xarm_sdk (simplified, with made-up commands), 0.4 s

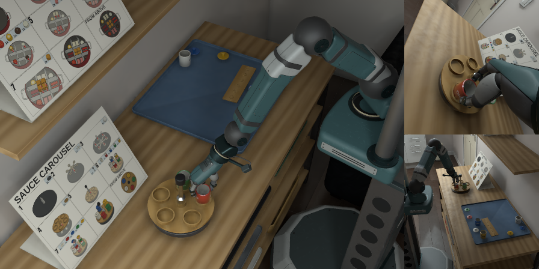R 354 480 89, 6 -4 -100, 46 89 -1, 27, tips 15 17 125, 15 73 126, 7 45 63. Base. Camera -294 1330 1473, 42 -55 -73, -79 -61 0
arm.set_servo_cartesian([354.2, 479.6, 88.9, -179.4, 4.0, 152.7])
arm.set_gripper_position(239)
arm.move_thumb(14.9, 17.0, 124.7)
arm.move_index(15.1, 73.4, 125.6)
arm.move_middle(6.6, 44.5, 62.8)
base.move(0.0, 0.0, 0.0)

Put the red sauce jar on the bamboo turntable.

arm.set_servo_cartesian([354.2, 479.6, 88.8, -179.4, 3.9, 152.7])
arm.set_gripper_position(251)
arm.move_thumb(14.9, 14.9, 124.7)
arm.move_index(15.1, 75.5, 125.7)
arm.move_middle(6.6, 44.6, 62.8)
